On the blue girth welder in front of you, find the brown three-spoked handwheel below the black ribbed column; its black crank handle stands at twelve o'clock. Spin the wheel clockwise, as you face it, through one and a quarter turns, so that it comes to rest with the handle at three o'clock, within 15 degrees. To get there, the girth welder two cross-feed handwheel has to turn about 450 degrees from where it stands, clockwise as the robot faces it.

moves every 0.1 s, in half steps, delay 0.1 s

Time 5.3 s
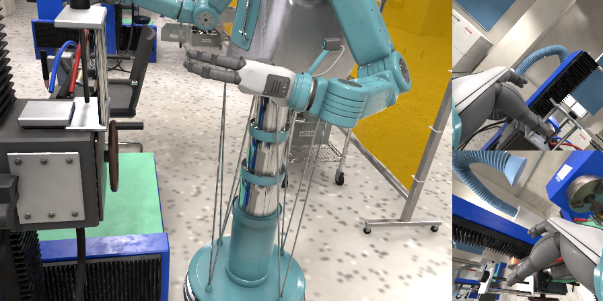C527 R400541558517490402407532480096t515488623i521606624m504606625e485555620 L500543420425496566565516574096t515512623i521394624m504394625e591556466

hold
L490512511503498494500t500494501i500506501m500506500
L476532527506494485500t500489501i500511501m500512500
L464548543511492475500t500489501i500512501m500512500e531480512
L456560555515490468500t500488500i500512500m500512500
L454566558515490466500t500496500i500502500m500501500
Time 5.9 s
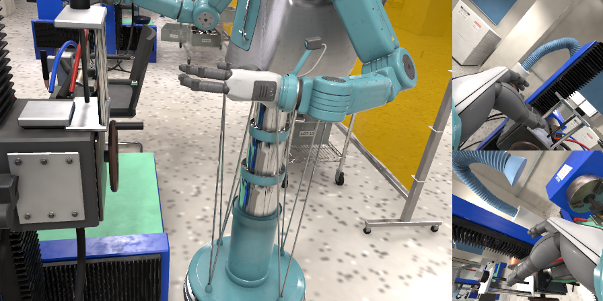C527 R400542558517490402407532480096t515488623i521606624m504606625e485555620 L494551427422502563563502578080t515501624i521407626m504406625e594555468

L454568558513490465500t500484500i500509500m500505500
L458564557513490465500t500497500i500503500m500504500
L464558556512492469500t500491500i500505500e508486475
L468556556512492471500t500503500i500499500e478528531
L466560558513490467500m500501500e456550567
